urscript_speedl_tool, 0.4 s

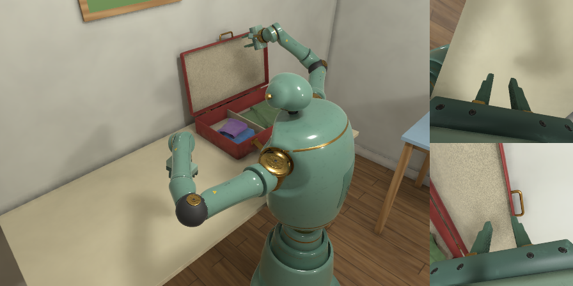R 138 546 1695, -60 39 70, -26 -92 30, 37. L -160 846 926, -9 99 4, -86 -10 50, 30. Base. Camera 1037, -2 57 82, 100 4 0

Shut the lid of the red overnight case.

speedl(in_tool([-0.030, 0.084, 0.064, -0.15, 0.00, 0.00]), a=5) # right
rq_move(170) # right
speedl(in_tool([0.000, 0.000, 0.000, 0.00, 0.00, 0.00]), a=5) # left
rq_move(185) # left
set_base([0.000, 0.000, 0.000])
